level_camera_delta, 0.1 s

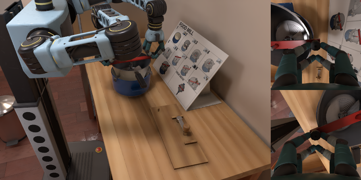R -130 498 851, 0 100 0, 99 0 -11, 20, tips 19 -19 131, 19 18 131, -19 6 127, -19 -6 127. L 87 498 916, 0 100 1, 97 0 24, 20, tips 19 17 131, 19 -19 131, -19 -6 127, -19 5 127. Base. Camera 680, 0 61 79, 100 0 0

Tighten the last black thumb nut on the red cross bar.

R489499504501575500485t500514495i500479491m500492496r500508496 L487499500500576500485t500487495i500520492m500508496r500493496 B500500500
